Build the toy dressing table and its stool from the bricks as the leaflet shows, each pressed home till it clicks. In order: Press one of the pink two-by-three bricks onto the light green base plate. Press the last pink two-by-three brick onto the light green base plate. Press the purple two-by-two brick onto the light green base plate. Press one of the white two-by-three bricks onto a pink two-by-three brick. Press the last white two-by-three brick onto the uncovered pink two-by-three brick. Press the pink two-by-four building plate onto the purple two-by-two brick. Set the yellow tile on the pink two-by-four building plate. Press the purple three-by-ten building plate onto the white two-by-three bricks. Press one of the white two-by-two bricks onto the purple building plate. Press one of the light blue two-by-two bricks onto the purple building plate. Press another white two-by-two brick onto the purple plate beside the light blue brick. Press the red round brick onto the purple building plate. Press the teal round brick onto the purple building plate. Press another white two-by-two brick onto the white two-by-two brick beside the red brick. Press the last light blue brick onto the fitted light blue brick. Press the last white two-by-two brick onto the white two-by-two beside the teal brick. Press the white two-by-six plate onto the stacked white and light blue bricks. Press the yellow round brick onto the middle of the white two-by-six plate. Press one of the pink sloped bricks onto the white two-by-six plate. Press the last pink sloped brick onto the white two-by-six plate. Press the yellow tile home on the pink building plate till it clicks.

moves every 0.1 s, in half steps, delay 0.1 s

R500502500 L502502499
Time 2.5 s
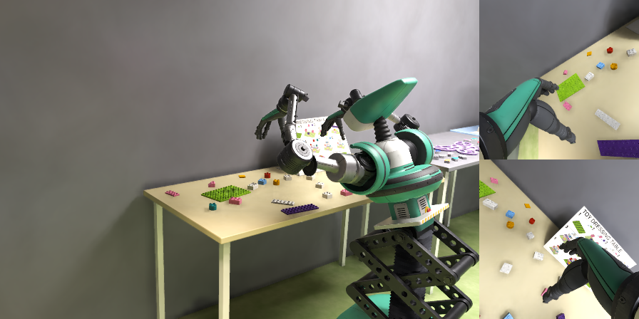C515 R613620805501600500427501568096t515488623i521606624m504606625r487607622l472604602e704609815 L537607721500600499572500431096t515512623i521394624m504394625r487393622l472396602e548605632

Rm500498500
Ri498500500m500481499r500489501l500498501 L500502500
Ri496500500m500456485r500458494l502476507
R502502499i495500500m502445462r502437467l506446496
Rm502459456r503450448l507439468
Ri498500500m502483469l505462455
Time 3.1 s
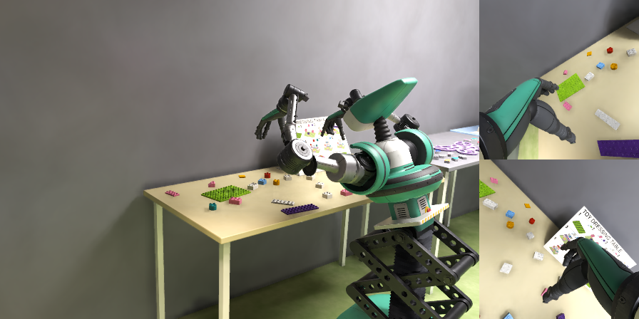C515 R613620805501600500427501568076t515488623i517605624m505552599r488550602l476562605e704609815 L537607721500600499572500431096t515512623i521394624m504394625r487393622l472396602e548605632

Rl501489465
Rm500499494l500500486
Rm500500496r500501495l501500495
R502496499l501501496 L502496499
R503482498501500502500l500501497e487494501 L502482496501500502500e494490513
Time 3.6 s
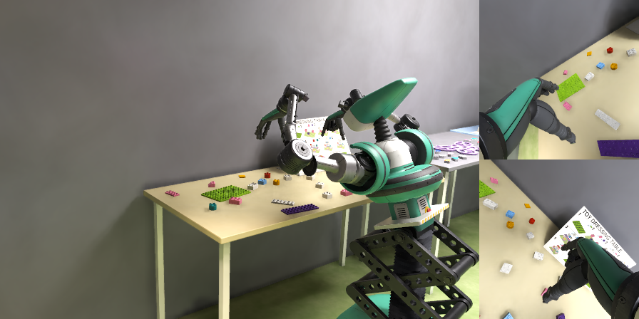C515 R613620805501600500427501568072t515488623i515605624m506543575r490540568l479538562e704609815 L537607721500600499572499431096t515512623i521394624m504394625r487393622l472396602e548605632

R502464496r500500499l500501499e484484500 L504464495e494478513
R502450496e485468495 L504450495e498462513
R504444495e482462494 L505444497e499456517
R503452501e482466494 L503452498500500500500e498460520
R498462501500500500500e489468493 L498462501e501462513
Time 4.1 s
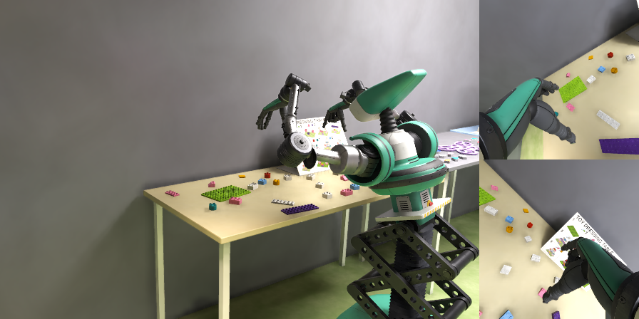C515 R614608804500600500427500568072t515488623i515606624m506544575r490540566l479539560e702605814 L538595720499600500572501431096t515512623i521394624m504394625r487393622l472396602e548600634

R498462501e494462490 L498462501e505458509
R502456499e495456489 L500456500e505452509
R502456499e494456490 L502456499e506452510
R500464500e492462491 L500464500e505460509
R498470501e492466491 L499470503e504464510
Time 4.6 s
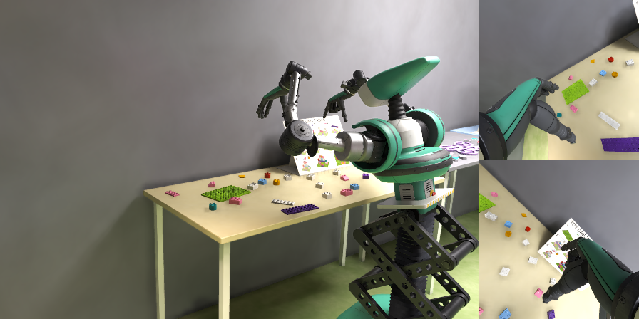C515 R614597804500600500427500568072t515488623i515606624m506544575r490540566l479539560e701596812 L538583720499600500572501431096t515512623i521394624m504394625r487393622l472396602e549590636

R498468504e492466491 L498468504e504464514
R499466503e489466490 L498468501e502466515
R499470503e487472489 L498470501e503470517
R498482501499500498500e489478490 L498482501497500499500e504474514
R497496502e487492494 L498494504e502490515
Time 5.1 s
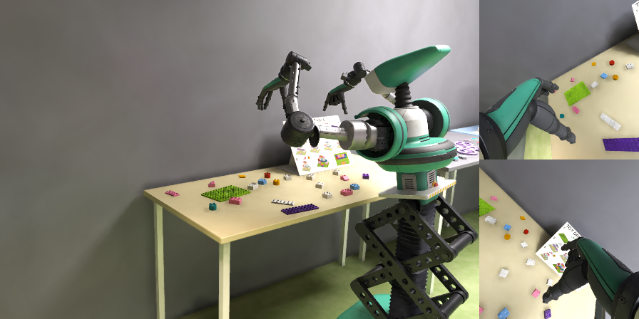C515 R614588805500600500427500568072t515488623i515606624m506544575r490540566l479539560e700590810 L537575720500600500572501431096t515512623i521394624m504394625r487393622l472396602e550583637

Re487502498 L499506503e498502515
hold
hold
hold
hold
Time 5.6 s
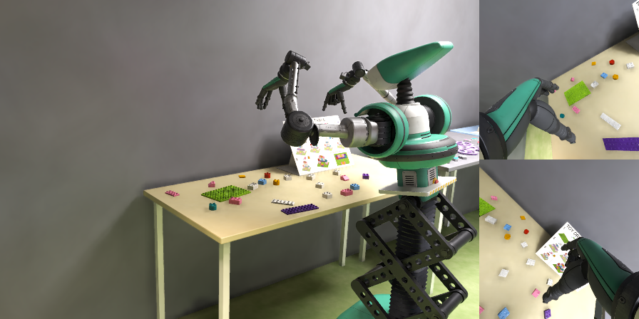C515 R613589805501600499427501568072t515488623i515606624m506544575r490540566l479539560e698590809 L536575721500600499572499431096t515512623i521394624m504394625r487393622l472396602e550583639

B500503501
B503512505
R499502498 B506525512
L491504494 B510540519
B512551525
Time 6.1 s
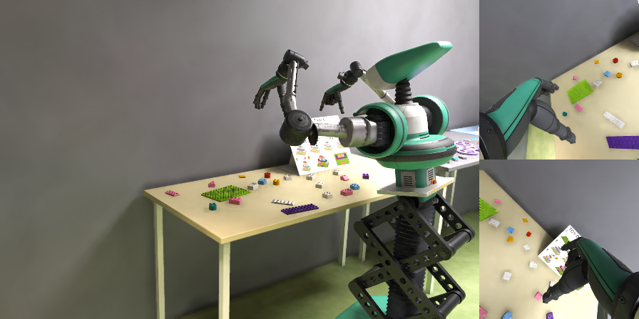C515 R607589801500600499426501567072t515488623i515606624m506544575r490540566l479539560e693590807 L532575715499600499574500433096t515512623i521394624m504394625r487393622l472396602e547583635

B514560528
B514563530
B514563530
B513559528
B511552524
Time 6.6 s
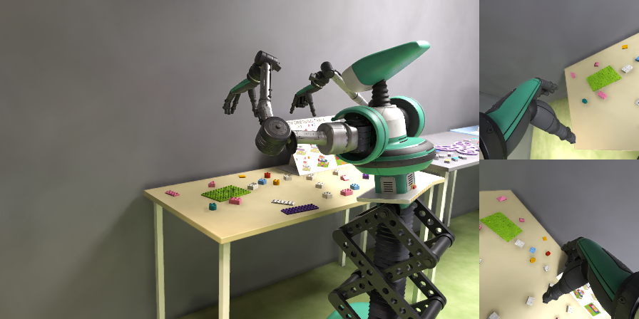C515 R568588775501600500419501559072t515488623i515606624m506544575r490540566l479539560e657590791 L502575682500600499580499440096t515512623i521394624m504394625r487393622l472396602e528583606

B509541519
B506527514
B504513507
B504509505
B508516508
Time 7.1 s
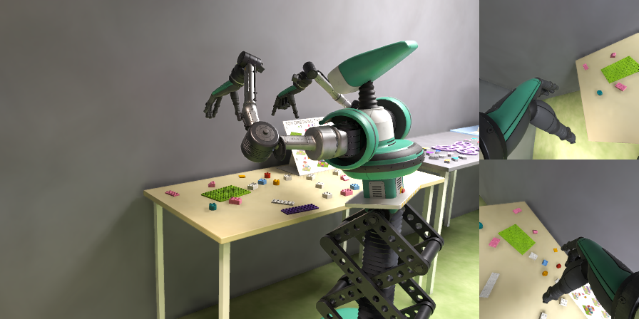C515 R550588760501600500416501555072t515488623i515606624m506544575r490540566l479539560e634590779 L489575664500600500583500445096t515512623i521394624m504394625r487393622l472396602e518583586

L501502502500500500500 B513530515
B519544522
B523554527
B525560530
B526560530
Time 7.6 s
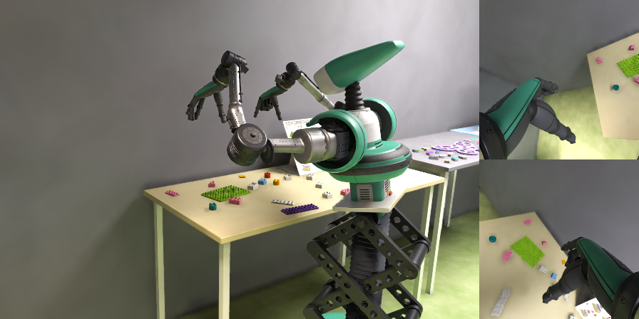C515 R526588743501600500413501549072t515488623i515606624m506544575r490540566l479539560e613590770 L472575644500600499587499450096t515512623i521394624m504394625r487393622l472396602e507583571

B525558530
B522552527
B518544523
B514532517
B509519510
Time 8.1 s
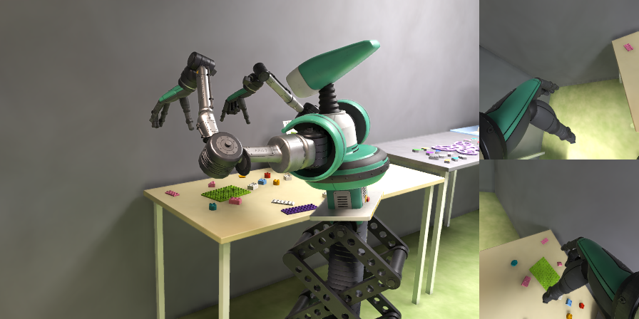C515 R494588717501600500409501541072t515488623i515606624m506544575r490540566l479539560e576590750 L449575612501600500591499459096t515512623i521394624m504394625r487393622l472396602e491583542

hold
hold
hold
hold
hold
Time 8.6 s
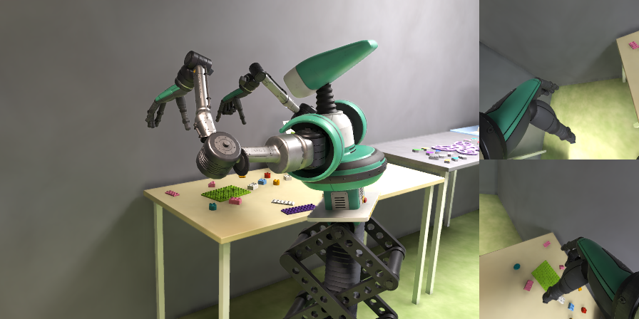C515 R492588715501600500408501540072t515488623i515606624m506544575r490540566l479539560e570590747 L449575610500600499591500460096t515512623i521394624m504394625r487393622l472396602e488583537

hold
hold
hold
hold
hold
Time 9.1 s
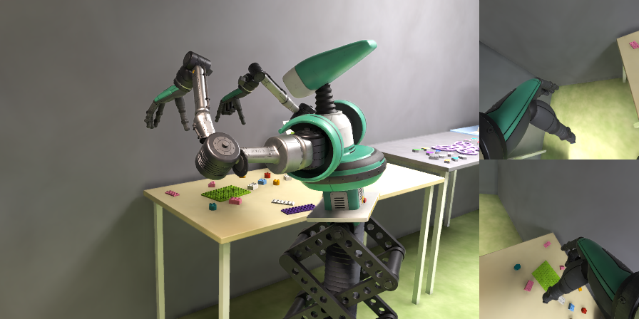C515 R491588714501600500408501540072t515488623i515606624m506544575r490540566l479539560e570590747 L448575609500600499592500460096t515512623i521394624m504394625r487393622l472396602e488583537

R498496501500496500500t500502501i500498501
R494492506500492500500t500507501i500493501e501484502
R485500518500484500500t500512501i500488501
R477518531500476500500t500514501i500489500
R468536543500468500500i500493498
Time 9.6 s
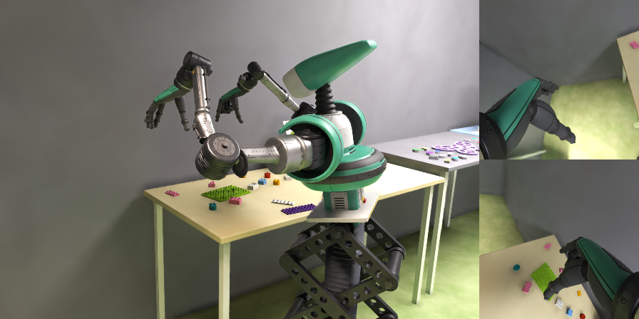C515 R490587716501600500406501534062t515493624i515597626m506544575r490540566l479539560e571589747 L448575609500600500592500460096t515512623i521394624m504394625r487393622l472396602e488583537

R464550548501464502500
R464558548501462502500t500501497i500497496
R464562545501460502500t500500498
R468564543500460500500t500502497i500499499
R471568541498460501500t500505500i500495500m500500498r500500499l500500499
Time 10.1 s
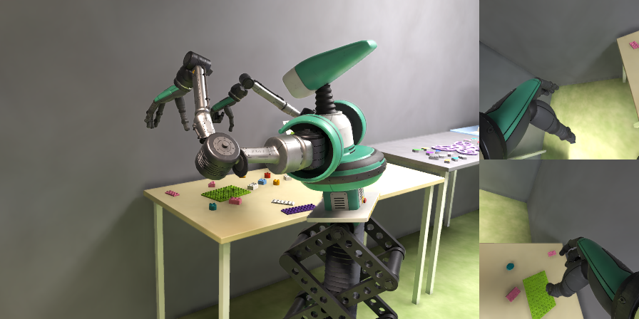C515 R480601728501600500400501500046t515505623i516587622m506544575r490540566l479539560e575595748 L448575609500600500592500460096t515512623i521394624m504394625r487393622l472396602e488583537

R479572534499460503500t500500499i499500500m500500499r500499500l500500499
R486576527501460502500t500500501i500499500
R497580518501460502500t500503501i500497500m500500499r500500499l500500499
R506582510501460502500t500507501i500493500m500500497r500500497l500500497e511518498
R519580500501460502500t500506500l501500497e519516500
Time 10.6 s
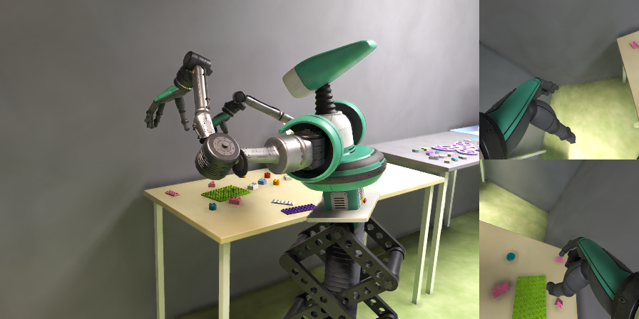C515 R476619735500600500406500466041t515508623i515584622m506544573r490540565l479539558e576602747 L448575609500600500592500460096t515512623i521394624m504394625r487393622l472396602e488583537

R528576492500460500500m500500497r500500497
R536576483500460500500m500500497r500500497l501501498
R540572478500460500500m500500497r500500497l500500498
R541568475500460500500m500500497r500500497l500500498
R543566474500460500500t500501500m500500497r500500497l500500498
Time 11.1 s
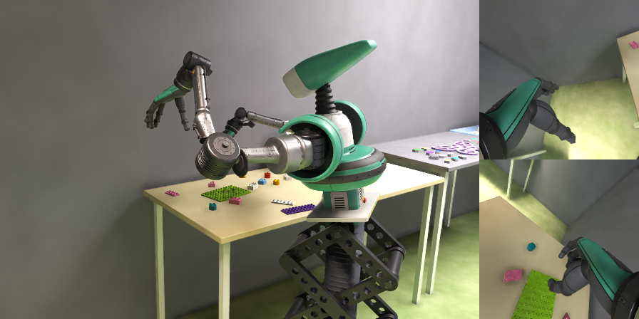C515 R485638732500600500424500435034t515513623i515579622m506544568r490540561l479540554e582607747 L448575609500600499592500460096t515512623i521394624m504394625r487393622l472396602e488583537

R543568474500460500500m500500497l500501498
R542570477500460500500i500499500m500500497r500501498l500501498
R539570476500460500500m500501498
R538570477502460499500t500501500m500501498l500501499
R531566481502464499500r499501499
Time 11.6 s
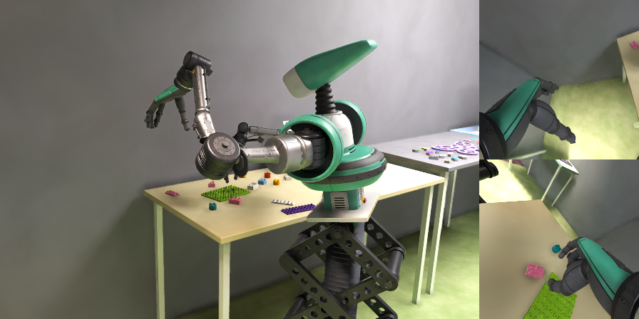C515 R494653726499600500448500415033t515514623i515579622m506544564r491540558l479540552e587612746 L448575609500600500592500460096t515512623i521394624m504394625r487393622l472396602e488583537

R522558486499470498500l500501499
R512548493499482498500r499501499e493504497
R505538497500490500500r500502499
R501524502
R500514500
